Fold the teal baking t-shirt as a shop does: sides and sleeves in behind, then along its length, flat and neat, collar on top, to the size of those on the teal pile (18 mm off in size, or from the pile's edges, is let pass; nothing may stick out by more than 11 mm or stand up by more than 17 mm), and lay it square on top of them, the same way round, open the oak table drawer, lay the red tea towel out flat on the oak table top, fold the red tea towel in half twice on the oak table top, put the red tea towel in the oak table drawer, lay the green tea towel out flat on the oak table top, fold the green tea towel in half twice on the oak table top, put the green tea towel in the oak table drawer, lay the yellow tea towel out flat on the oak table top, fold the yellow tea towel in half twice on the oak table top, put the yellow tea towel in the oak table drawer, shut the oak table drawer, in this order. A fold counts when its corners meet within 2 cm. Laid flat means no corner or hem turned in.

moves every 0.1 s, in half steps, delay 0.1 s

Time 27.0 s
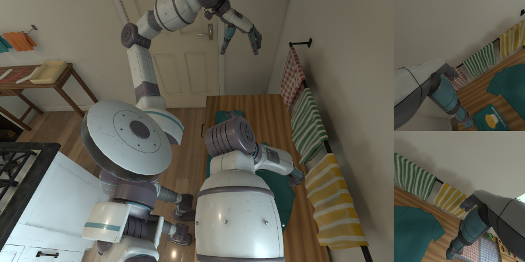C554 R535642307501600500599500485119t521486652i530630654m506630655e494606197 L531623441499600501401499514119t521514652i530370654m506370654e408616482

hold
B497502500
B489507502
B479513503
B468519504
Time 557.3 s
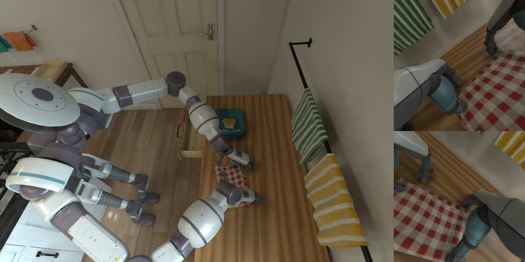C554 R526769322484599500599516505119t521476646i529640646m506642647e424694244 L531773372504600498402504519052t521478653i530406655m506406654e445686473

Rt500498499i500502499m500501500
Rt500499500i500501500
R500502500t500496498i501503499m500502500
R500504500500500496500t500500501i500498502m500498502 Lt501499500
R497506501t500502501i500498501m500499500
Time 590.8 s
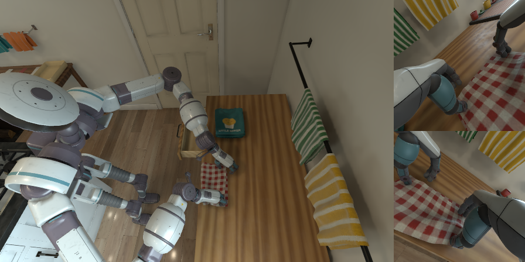C554 R489770323502600500600498491070t521512653i530602654m506603654e402703226 L508773371503600497410504544052t521478653i530406655m506406654e437685485

R504508498501500503500t500502500
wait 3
Rt500503500 Lt502502500
hold
Ri501501500
Lt502502501
hold
Ri500501501m500500501
Rt500503500
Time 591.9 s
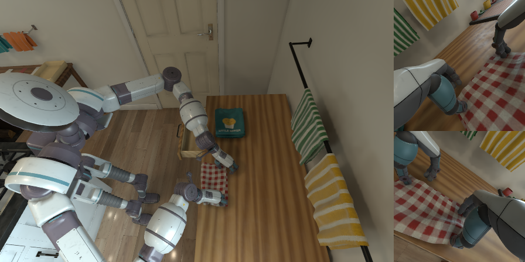C554 R489770323500600500600500491068t521514653i530602655m506603655e403703226 L508773371503600497410504544052t521478653i530406655m506406654e437686485

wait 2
Rt500501501i500502500
R500508500t500499501i500504500m500502500
R498508499498500499500t500500501i500503499
R496508500t500496500i500506499m499505499
R496508500t501496499i500503499m499503499
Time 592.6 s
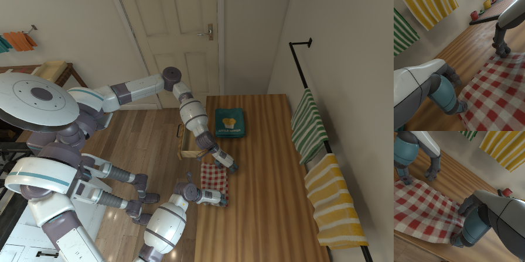C554 R489770324500600500600500491069t521515654i530605655m506604655e403703226 L508773371503600497410504544052t521478653i530406655m506406654e437686485

R496506500t501492500i500506500m500506500
R496506500t501495500i500503500m500502500
R496506500t500492500i500506500m500505500
R496506500t500497500
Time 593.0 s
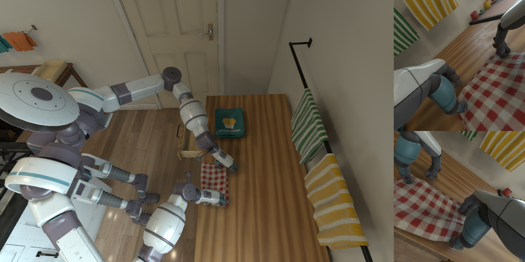C554 R488771324501600500600499491081t522507654i530609654m505609654e403704226 L508773371503600497410504544052t521478653i530406655m506406654e437685485

R496506500t500496500i500507500m500506500
R497506498t500499500
Rt500497500i500507500m501506500
R501506498
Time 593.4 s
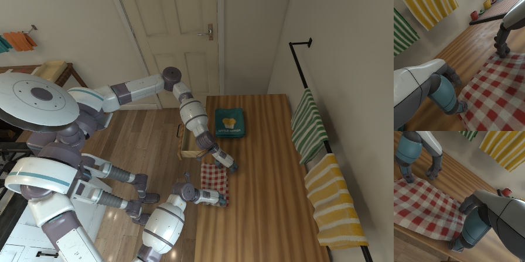C554 R486771324501600500600499491093t521503653i530616655m506616654e402704226 L508773371503600497410504544052t521478653i530406655m506406654e437685485

R503508499t500496500i500506499m500506500
R506508499
Rt500497500i500505500m500504501
R506506499t500498500
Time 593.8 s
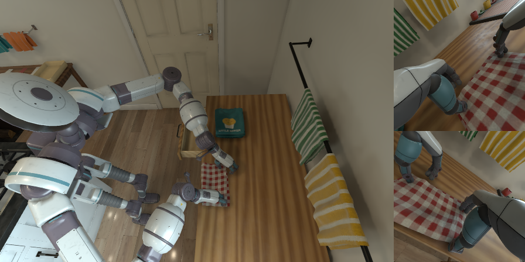C554 R487771324502600499600498491102t521499653i530621654m506621654e402704226 L508773371503600497410504544052t521478653i530406655m506406654e437686485

R506506499t500498500i500503500m500503501
R506508499
Rt500499500m500501500
Ri501500500
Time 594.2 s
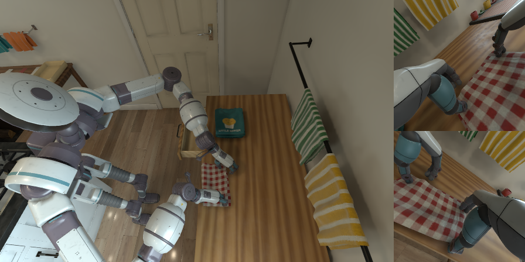C554 R488771324502600499600498491106t521497653i530623654m506623655e402704226 L508773371503600497410504544052t521478653i530406655m506406654e437686485

R501506498i500499500m500499500
hold
Ri500499500m500498500
Ri500498500
Rm499498500
Ri500498501m499497501
Ri500497501
R501500498 L500500500t502502500
R499492497t500501500i500498500m500498500 L500494500
R499482497i500499500m501500500 L503482499t502502500
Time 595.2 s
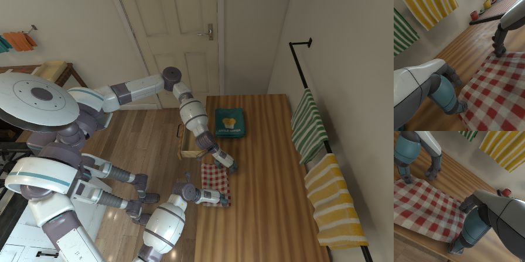C554 R488771324502600499600498491104t521496653i530620655m505621655e402704226 L508772371503600497410504544052t522478653i530406655m506406654e437685485

R500470500t500507501i500497501m500499500 L500470500t501500500i500501500m500501500
R499466502501500498500t500502500i500498500m500498500 L498464503500494500500t499498500
R497472501500498496500t500504500i500497500m500495500 L495466508502488501500t498492499i500504499m500502499
R494476498499498494500 L489468517501484503500t498498500i500502500m500502500
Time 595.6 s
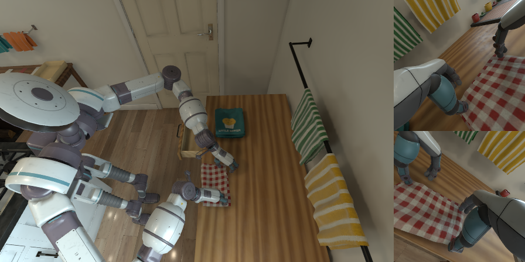C554 R488765323502600500600498492097t521500654i530617655m506618655e402702225 L508766371503600497409504541052t523479653i530407655m506407654e437683486

R492476497499496494500t500504500i500496500m500495500 L484468528501482503500t499496500i500504500m500504500e490482520
R491476496502496494500i500494500m500495500e490484486 L476470541501480503500t500497500i500503500m500504500e483478530
R486476496502496494500t500504500i500491500m500495500 L469468552502480501500i500501500m500501500
R484478495500496493500t500506500i500491500m500495500 L463470562503480502500t500501500
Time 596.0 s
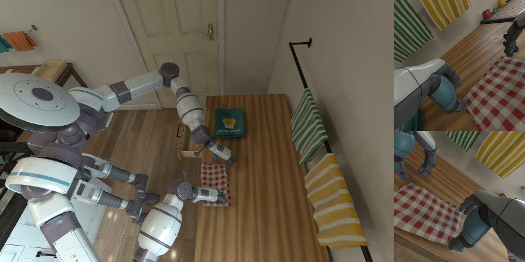C554 R486760323506600500600494494089t521504654i530613655m506613655e401700223 L505760377502600498405503530043t522474653i530411654m506410654e435680490

R482482495500496493500t500509500i500497500m500494500 L458472568502482504500t500498500i500503500m500503500
R483484494499498494500t500509500i500497500m500495500 L459476571502484504500t500496500i500504500m500504500
R484488495500498496500t500503500i500496500m500495500 L461478568502484504500i500504500m500504500e456478550
R489492495t500502500i500497500m500495500 L467484555501488503500t500496500i500504500m500504500
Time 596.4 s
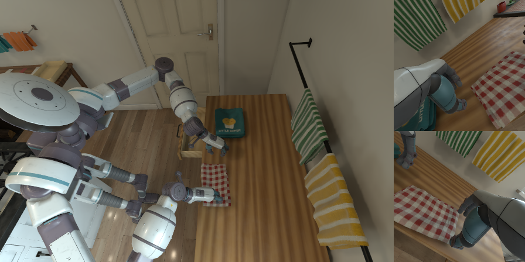C554 R483756322511599500599489496073t521512654i530606655m506606655e397698219 L496754391501600499401501516038t522472653i530413654m506413654e425677501

R491496496499498497500t500502500i500496500m500495500 L477488540502492501500t500498500i500501500m500501500
Ri500497500m500496500 L486494522t499501500
Rt500503500 L496498509502498501500t499501500
R500500500t500504499i500498499m500498499 Lt500494499i500504500m500502500
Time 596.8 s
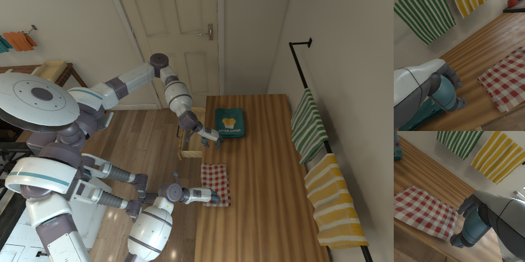C554 R481754321514599500599486498065t521515654i530601655m506600655e395698218 L491751401501600500400501509033t522469653i530416654m506415654e419675508

R500500500t500499500i500499500m500499500 L501502498t500499500i500499500m500500501
Rt500500499 Lt500498500i500501500m500501500
Rt500499500 Lt500501500
L496500507t500501500i500500501
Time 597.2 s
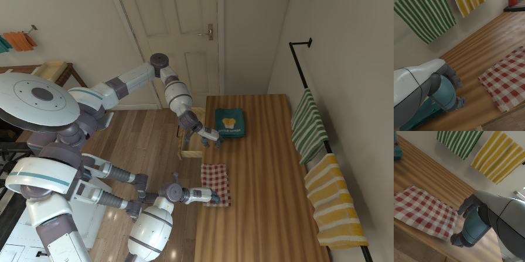C554 R481754321513599500599487498062t521516653i530599655m506599655e395698218 L491751401500600500400500509030t521467653i530416654m506416655e419675508

L487500520500498500500i500499500
L476502541500496500500t500502500i500498500m500498500
L463502562500494500500
L454502575500492500500t500503500i500498500m500497500e430488553
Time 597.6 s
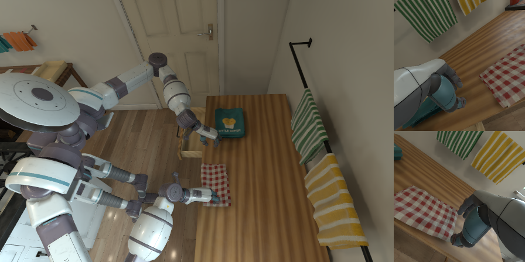C554 R481754321513599500599487498062t522516653i530599655m506599655e395698218 L488751405500600500400500508031t521468653i530416655m506416654e415675511

L454502580500492500500e423486553
L454502580499492502500t500503500i500497500m500498500e419490548
L455504578499490502500i500498500e419488545
L456506579500490500500t500503500i500497500m500498500e415488543
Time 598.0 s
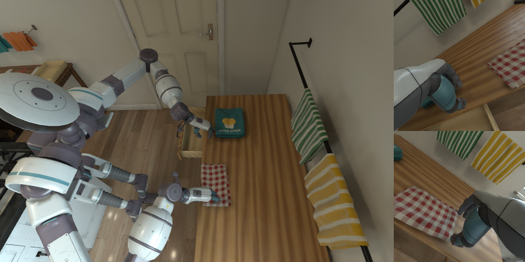C554 R481754321513599500599487498062t522516653i530599655m506599655e395698218 L478751422501600500400501502037t521471653i530413655m506413654e398673523

L456506579502492501500m500498500e416484539
L455506581502494501500t500502500i500498500m500497500
L457508582501496498500m500498500
L459510583499498497500t500502500i500498500m500498500
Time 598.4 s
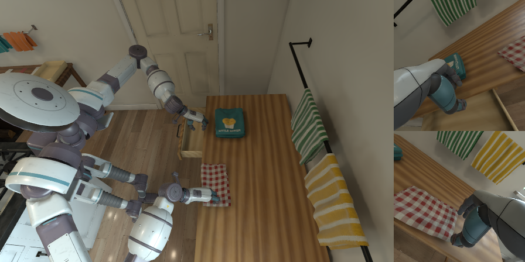C554 R481754321513599500599487498062t522516653i530599655m506599655e395698218 L468752441501600500400501495043t521473653i530410655m506410654e374669533

L458512584499498497500i500499500
L458514587499498497500t500502500i500498500m500499500
L458518587500498496500i500499500m500499500
L459520586500498496500t500502500i500498500m500498500
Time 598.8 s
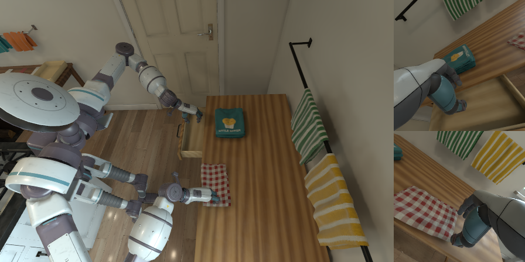C554 R481754321513599500599487498062t522516653i530599655m506599655e395698218 L459755459504600500400504494046t521475653i530408655m506409654e351664538

L460524584i500499500
L462526580499498497500t500502500i500498500e419484500
L465526577500498496500i500499500m500499500
L466530571500498496500t501502501i500499500m500499500
